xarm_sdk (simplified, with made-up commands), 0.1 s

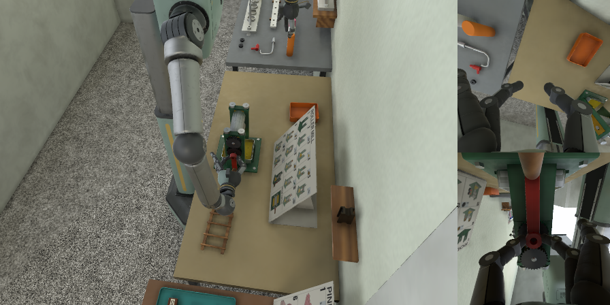R 215 -282 132, -2 100 -8, -100 -3 -6, 21, tips 0 -21 144, 23 78 145, 0 18 146, -23 87 142. L 391 365 324, 0 -1 -100, 32 -95 0, 34, tips 0 27 145, 23 -103 129, 0 -25 147, -23 -101 131. Base. Camera 388 -1138 1277, -13 61 -78, 99 16 -5
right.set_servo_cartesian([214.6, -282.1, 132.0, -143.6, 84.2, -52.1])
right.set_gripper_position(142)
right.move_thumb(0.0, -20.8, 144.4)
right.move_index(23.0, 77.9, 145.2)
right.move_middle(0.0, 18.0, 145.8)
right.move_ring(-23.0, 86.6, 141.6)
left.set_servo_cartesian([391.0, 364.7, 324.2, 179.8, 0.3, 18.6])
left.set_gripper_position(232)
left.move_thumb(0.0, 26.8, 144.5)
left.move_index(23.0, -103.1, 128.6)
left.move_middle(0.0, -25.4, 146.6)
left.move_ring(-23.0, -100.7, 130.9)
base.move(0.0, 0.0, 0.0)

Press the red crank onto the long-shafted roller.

right.set_servo_cartesian([214.4, -276.2, 131.8, -144.3, 84.2, -52.7])
right.set_gripper_position(44)
right.move_thumb(0.0, -3.0, 137.4)
right.move_index(23.0, 77.8, 145.3)
right.move_middle(0.0, -8.5, 133.1)
right.move_ring(-23.0, 88.8, 140.1)
left.set_servo_cartesian([391.0, 364.6, 324.3, 179.7, 0.3, 18.6])
left.move_thumb(0.0, 27.5, 144.4)
left.move_index(23.0, -103.0, 128.7)
left.move_middle(0.0, -25.1, 146.5)
left.move_ring(-23.0, -103.1, 128.6)
base.move(-0.2, -0.1, 0.0)
